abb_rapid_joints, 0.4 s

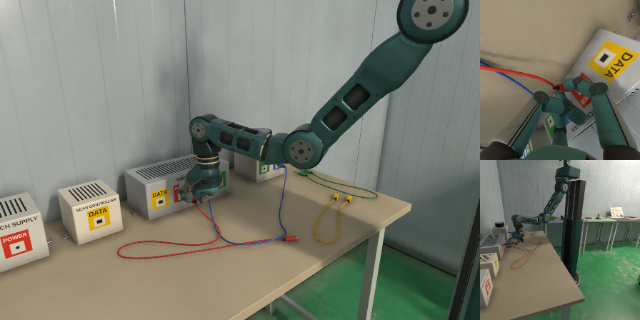R joints -6 31 70 3 -106 26, 613 26 875, 53 -18 -83, 78 -27 56, 21, tips 0 29 105, 13 7 150, -11 6 149. Torso joints 732. Base. Camera 33 744 1324, 48 -81 -33, -86 -51 0
MoveAbsJ [-5.9,30.8,69.9,2.8,-106.2,25.8], vmax, fine, tool0;
g_MoveTo 20.6;
Set_thumb [0.0,29.0,105.1];
Set_index [12.7,7.3,150.2];
Set_middle [-10.5,6.1,148.7];
Set_torso [732.3];
Set_base [0.0,0.0,0.0];

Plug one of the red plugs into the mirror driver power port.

MoveAbsJ [-5.2,35.3,61.3,2.8,-102.1,24.9], vmax, fine, tool0;
g_MoveTo 5.6;
Set_thumb [0.0,28.9,105.2];
Set_index [-6.0,-3.5,137.6];
Set_middle [7.1,-4.7,135.0];
